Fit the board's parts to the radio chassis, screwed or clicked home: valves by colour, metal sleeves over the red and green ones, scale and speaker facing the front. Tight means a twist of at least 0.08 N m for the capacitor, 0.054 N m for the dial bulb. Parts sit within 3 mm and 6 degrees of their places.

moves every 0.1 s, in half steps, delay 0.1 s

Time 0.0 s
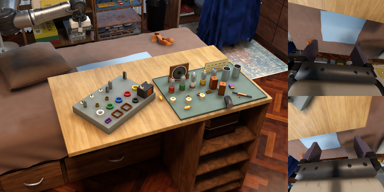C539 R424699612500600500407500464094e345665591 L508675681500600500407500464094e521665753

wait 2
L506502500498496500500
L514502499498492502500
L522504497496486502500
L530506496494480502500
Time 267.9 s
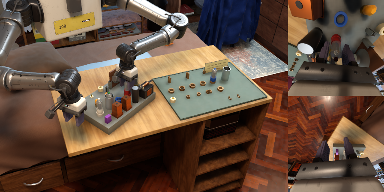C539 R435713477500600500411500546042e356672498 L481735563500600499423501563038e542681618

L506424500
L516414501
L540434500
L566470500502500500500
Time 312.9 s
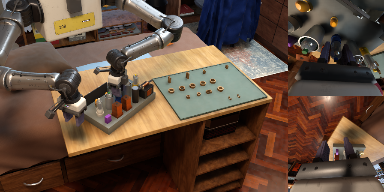C539 R435713477500600500411500546042e356672498 L471736551500600500542500591038e535677602

hold
hold
hold
L500474500e504476496
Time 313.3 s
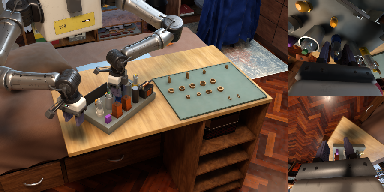C539 R435713477500600500411500546042e356672498 L471736551500600500542500591038e535677602

L502446500e508464498
L506416498e510450497
L512402495500500500540
L529396486500500500540
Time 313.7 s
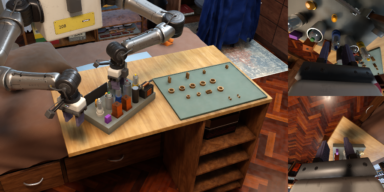C539 R435713477500600500411500546042e356672498 L472723551500600500542500591038e536671601

L549408479502500500540
L549430479502500500540
L535454484500500500540
L517476491500500500533
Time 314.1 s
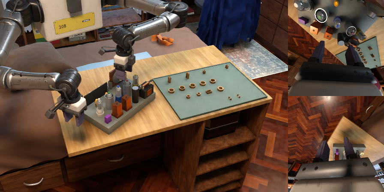C539 R435713477500600500411500546042e356672498 L480706548500600500542500591066e539660604

hold
hold
hold
hold
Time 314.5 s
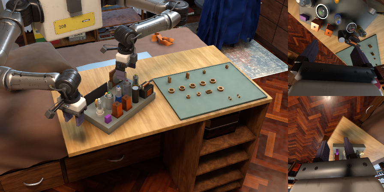C539 R435713477500600500411500546042e356672498 L482704547500600500542500591094e540658604

hold
hold
hold
hold
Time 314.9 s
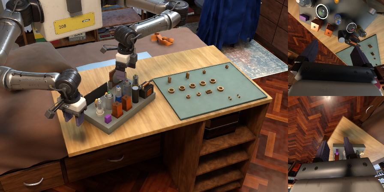C539 R435713477500600500411500546042e356672498 L482704547500600500542500591094e540658604

hold
hold
hold
hold
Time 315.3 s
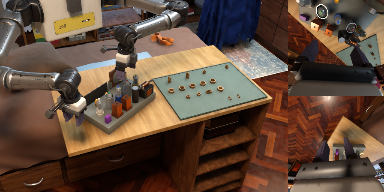C539 R435713477500600500411500546042e356672498 L482704547500600500542500591094e540658604

done
